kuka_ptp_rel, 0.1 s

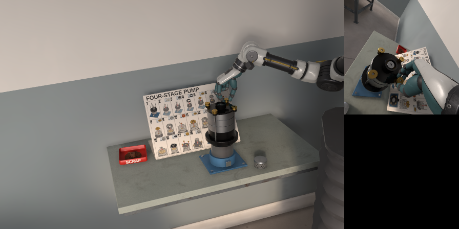R joints 14 46 99 52 -74 -7, 493 -432 279, -1 0 -100, 97 25 -1, 11, tips 13 34 123, 25 60 125, 6 61 124, -10 40 62, -21 39 56. Torso joints 447. Base. Camera 247 947 880, 31 -85 -43, -95 -30 -9

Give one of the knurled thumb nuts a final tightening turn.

PTP_REL {A1 0.69, A2 -3.99, A3 0.81, A4 -9.78, A5 -3.71, A6 9.22}
GRIP(0.0)
SET_ring({ring_x 0.0, ring_y 0.0, ring_z -1.1})
